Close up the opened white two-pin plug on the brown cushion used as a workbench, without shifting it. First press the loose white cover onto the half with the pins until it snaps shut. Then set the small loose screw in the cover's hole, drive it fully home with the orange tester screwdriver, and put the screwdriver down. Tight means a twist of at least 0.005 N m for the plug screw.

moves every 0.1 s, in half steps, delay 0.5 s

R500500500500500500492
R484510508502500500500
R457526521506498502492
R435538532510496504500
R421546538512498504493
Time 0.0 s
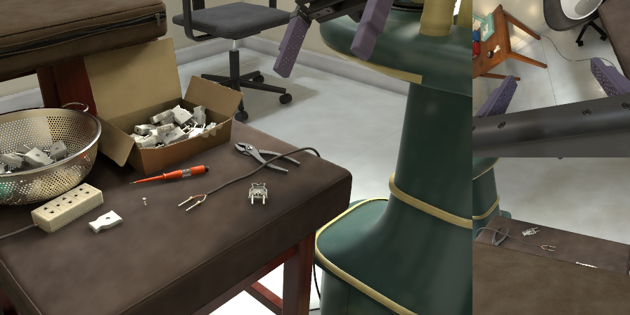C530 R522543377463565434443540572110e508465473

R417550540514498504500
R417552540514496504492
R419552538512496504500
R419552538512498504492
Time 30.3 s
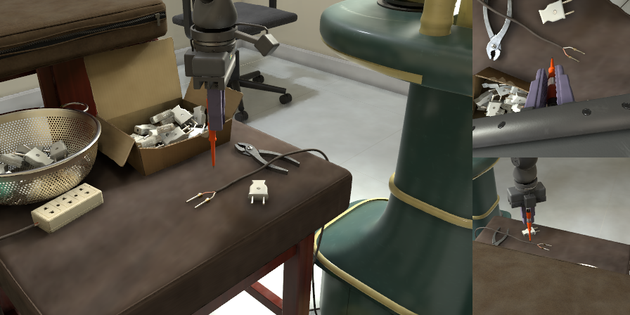C530 R494587432500600500504500400014e523458451

R514498494500406500500
R514500494500406500500
R514500492500406500500
R512500490500406500500
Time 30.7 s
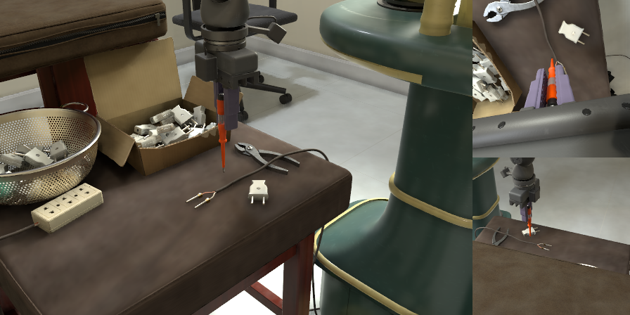C530 R497587432500600500570500429014e521457455

R512502488500406500500
R514502488500406500500
R516502486500406502500
R516504486500408502500
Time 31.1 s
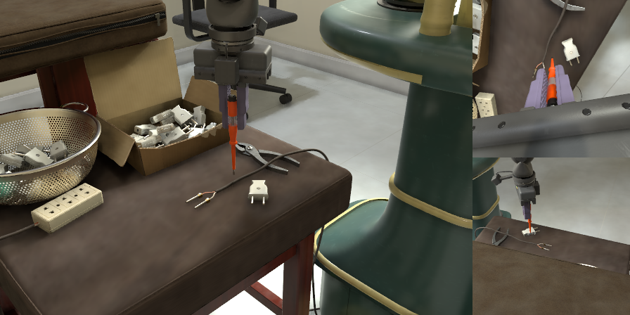C530 R500587430500600500600500493014e519458460

R518508486500426500500
R516512488500448500500
R510508492500472500500
hold
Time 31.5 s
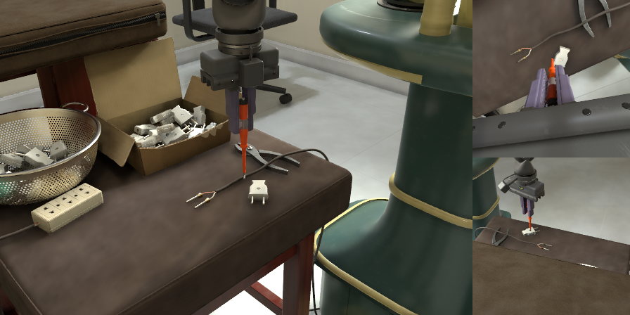C530 R503587427500600500580500561014e516460463

hold
hold
R502504502
R504506504
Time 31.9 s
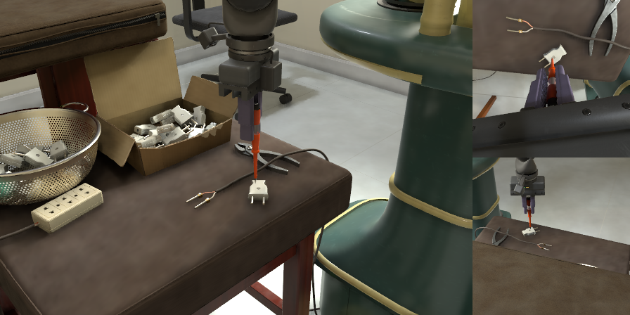C530 R506589425500600500540500591014e513462463

R502508504
R500506502
R500506500
R500506500
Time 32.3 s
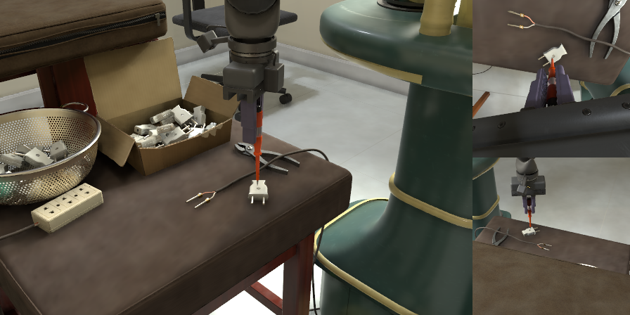C530 R507589425500600500539500592014e513462463

hold
R500506500
hold
hold
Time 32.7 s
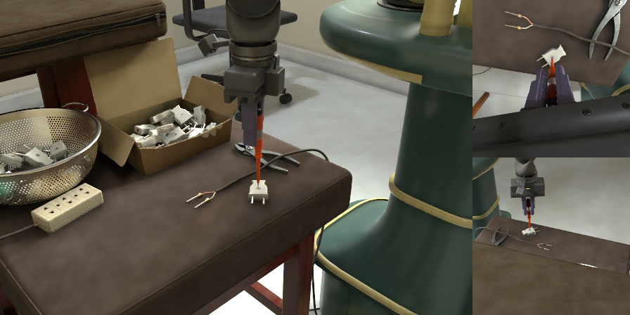C530 R507591425500600500539500592014e513463462

R502502500
R502498500500504500500
R502498500500526500500
R504500500500546500500
R504500500500536500500
R502500500
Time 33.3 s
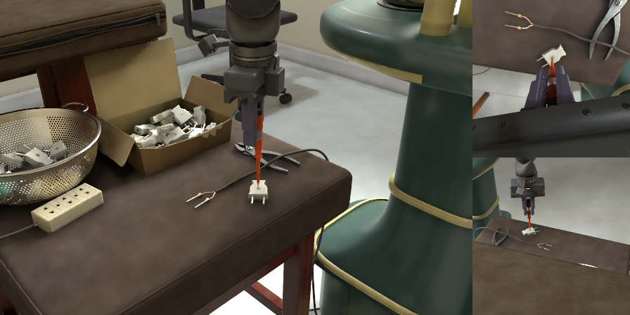C530 R507591425500600500540500592014e513463462

R498500502
hold
R498500502
R498500502
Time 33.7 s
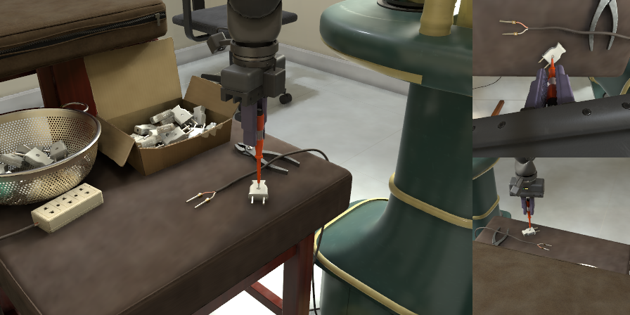C530 R508591425500600500560500580014e515462460

R498500502
R498502502
hold
R500502500
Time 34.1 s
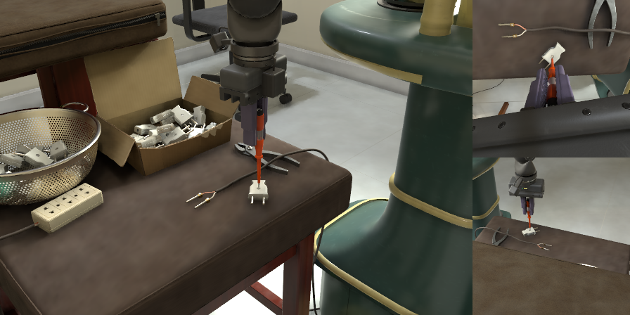C530 R507591425500600500560500580014e515462460

hold
R502502498
R502502498
R502502498
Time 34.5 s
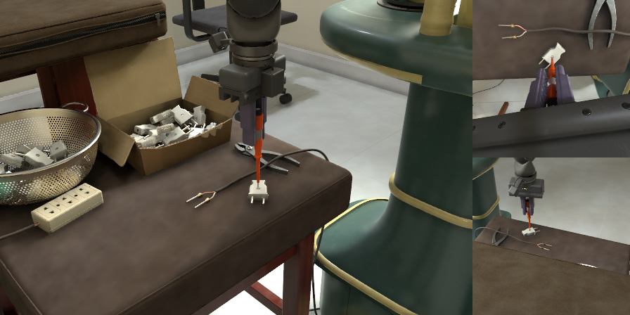C530 R507591426500600500560500580014e515462460

hold
R500502500
hold
R500502502
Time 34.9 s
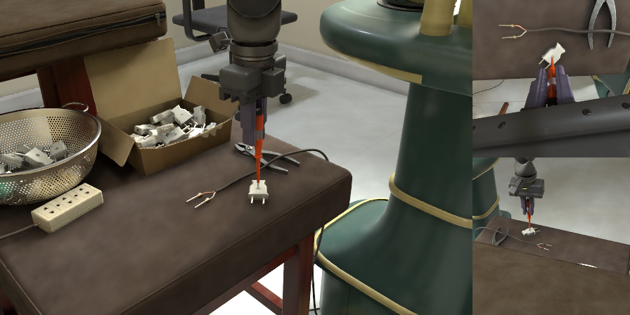C530 R507591425500600500560500580014e515462460

R498502502
hold
hold
R500504500
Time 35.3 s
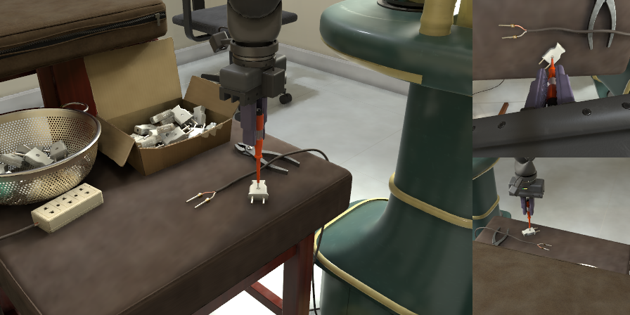C530 R507591425500600500560500580014e515462460

hold
R500506500
hold
hold
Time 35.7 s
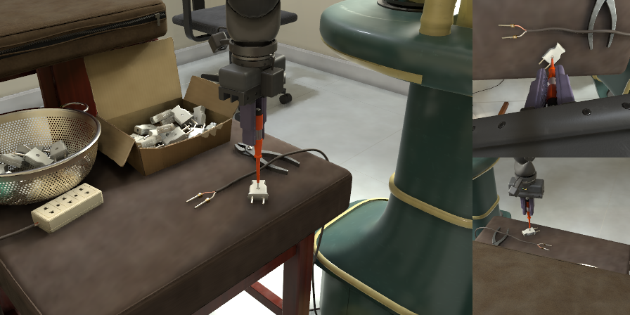C530 R507591426500600499560500580014e515462461

R500500500
R500496500
R498498502502494500500
R498500502500490500500
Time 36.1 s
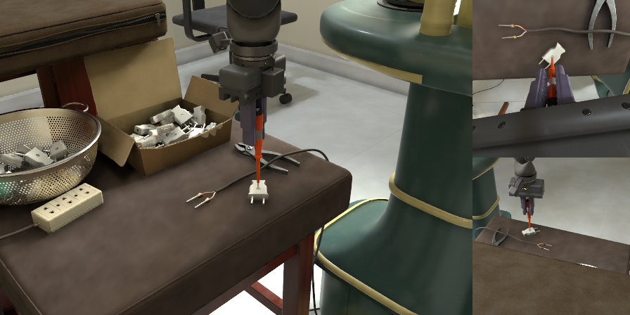C530 R507591426500600500560500580014e515462460

R498502502500492500500
hold
R502500500
R502500498
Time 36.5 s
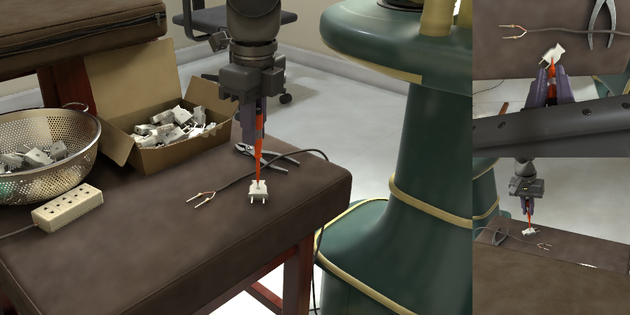C530 R507590426500600500559500581014e515462461

hold
R502500498
R504500498
hold
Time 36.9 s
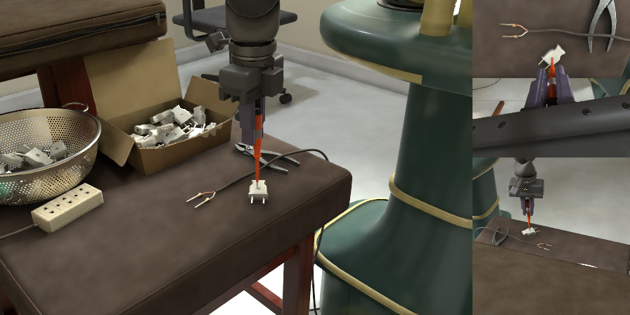C530 R507591426500600500556500583014e514462461

hold
R498502500
R498502502
hold
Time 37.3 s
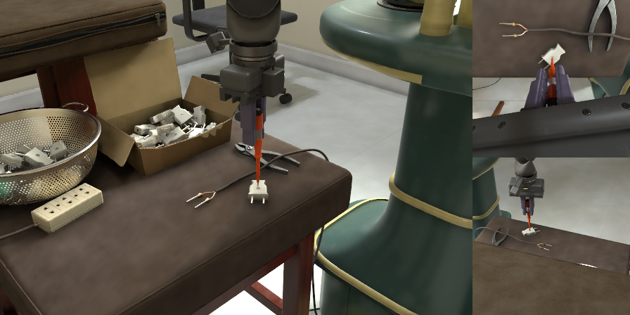C530 R507591425500600500556500583014e515462460

R496502502
hold
R498502502
R500502500
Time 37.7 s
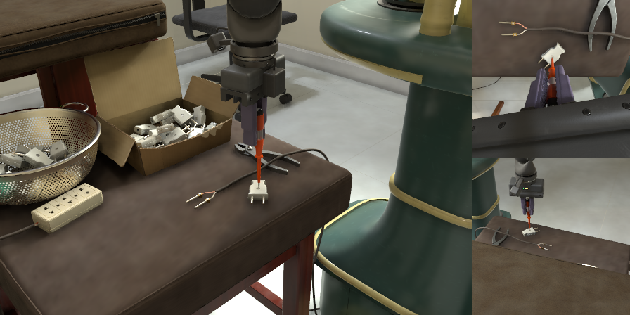C530 R507591425500600500556500583014e514462461

hold
R502502498
hold
hold
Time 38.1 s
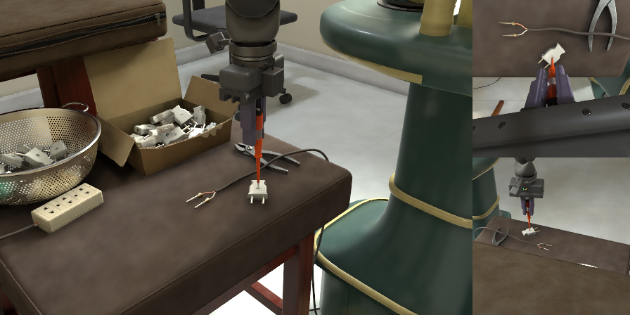C530 R507591426501600500556500583014e514462461

hold
R500504500
hold
R500506500
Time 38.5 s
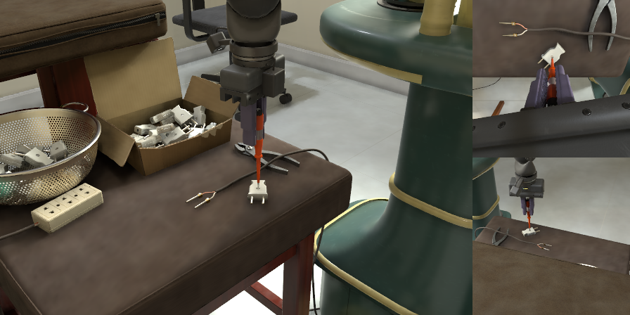C530 R507591425500600501556500583014e515462460

hold
hold
R500500500
R500496500500502500500
R500496500500520500500
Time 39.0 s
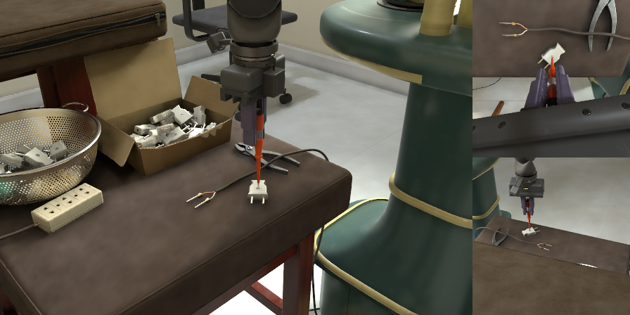C530 R507591425500600500556500583014e514462460

R502500500500534500500
R502502500500524500500
hold
R500500502
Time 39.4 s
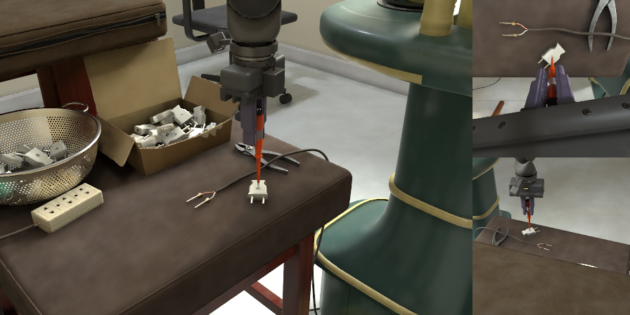C530 R507591425500600500556500583014e515462460

R498500502
R498500502
R498500502
R498500502
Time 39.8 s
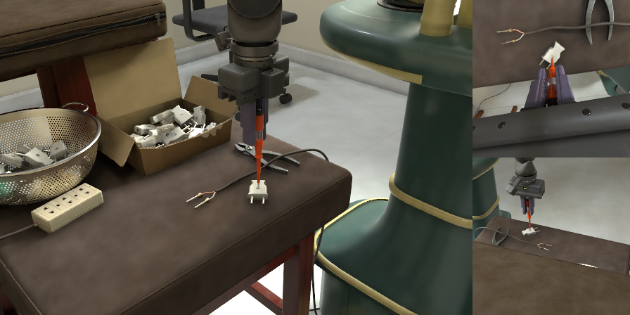C530 R507591425500600500569500572014e516461459

hold
hold
R502500500
hold
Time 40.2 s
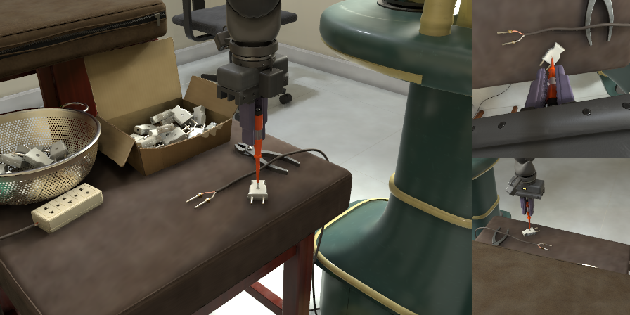C530 R507591426500600500569500572014e516461459

R502502498
R502502496
hold
hold
R500502500
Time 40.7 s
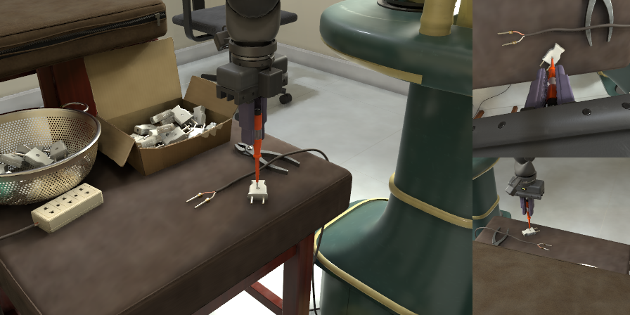C530 R507591426500600500569500572014e516461459

R500502502
hold
R498502502
R498502502500502500500
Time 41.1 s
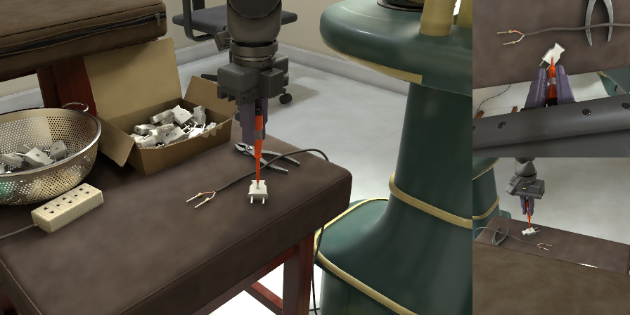C530 R507591426500600501569499572014e516461459

hold
R500504500
hold
R500506500
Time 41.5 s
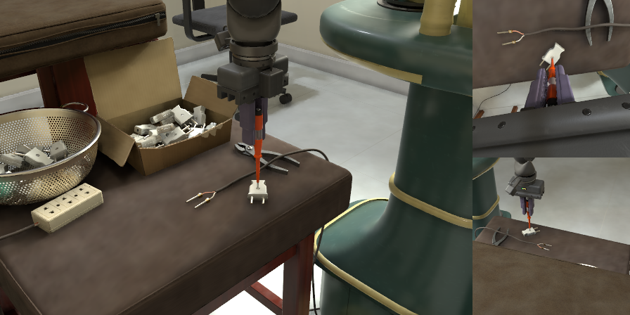C530 R507591426500600500569500572014e516461459

hold
hold
R500500500
R500496500500494500500
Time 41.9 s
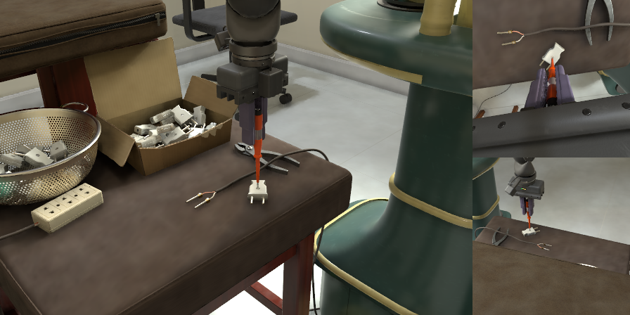C530 R507591426500600500570500572014e516461459

R498498500500468500500
R496500500500446500500
R496502498500460500500
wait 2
R502500498
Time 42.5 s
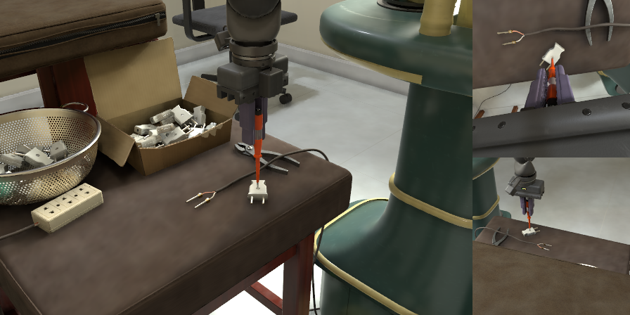C530 R507590426500600500566500575014e515462460

hold
R502500498
R502502498
hold
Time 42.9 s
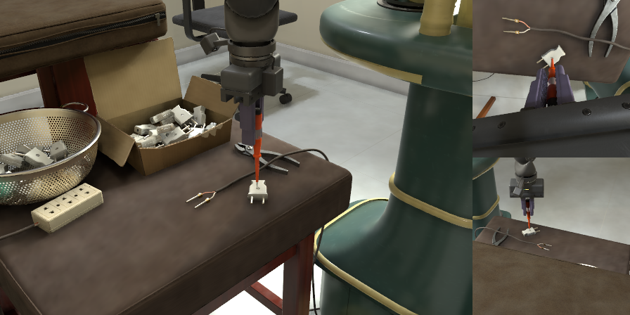C530 R506591426500600500547500588014e513463462

hold
hold
R500502502
R498502502
